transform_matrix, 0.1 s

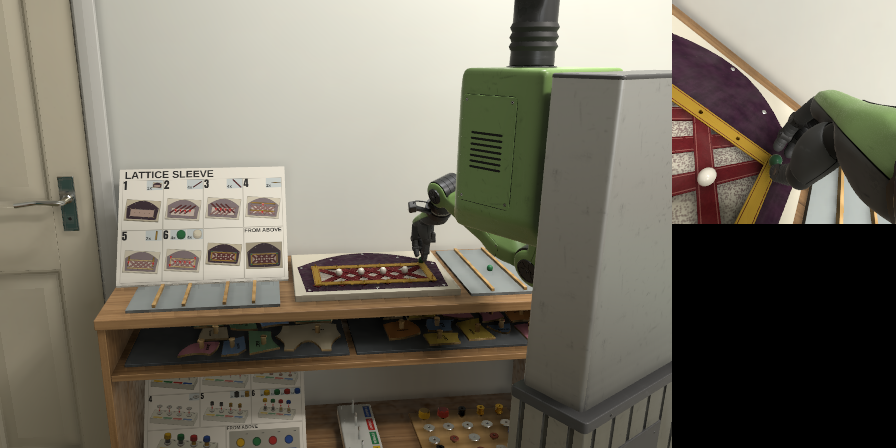R 555 -294 55, 3 -2 -100, 91 -42 4, 16, tips 15 31 124, 23 62 125, 6 62 126, -10 40 66. Base. Camera -500 738 548, 78 -56 -27, -58 -81 0
matrix: 0.421 0.907 0.031 0.555 0.907 -0.420 -0.022 -0.294 -0.007 0.037 -0.999 0.055; gripper: 0.016; thumb: 0.015 0.031 0.124; index: 0.023 0.062 0.125; middle: 0.006 0.062 0.126; ring: -0.010 0.040 0.066
base: 0.000 0.000 0.000

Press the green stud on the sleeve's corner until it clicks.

matrix: 0.421 0.906 0.031 0.555 0.907 -0.421 -0.023 -0.294 -0.008 0.038 -0.999 0.051; gripper: 0.017; index: 0.023 0.061 0.125; ring: -0.010 0.040 0.065
